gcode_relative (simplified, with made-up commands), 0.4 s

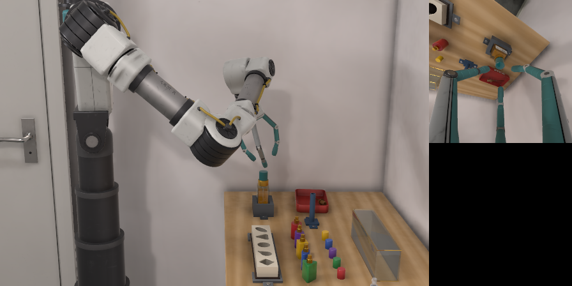R 501 87 177, 31 18 -93, 12 97 23, 60, tips 0 -36 199, 32 18 199, -31 19 200. Base. Camera 154 -1586 684, 11 96 -26, 99 -12 0

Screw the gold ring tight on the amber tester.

G91 G1 X-3.9 Y-1.3 Z30.5 A10.4 B-17.0 C-1.3 S59.4
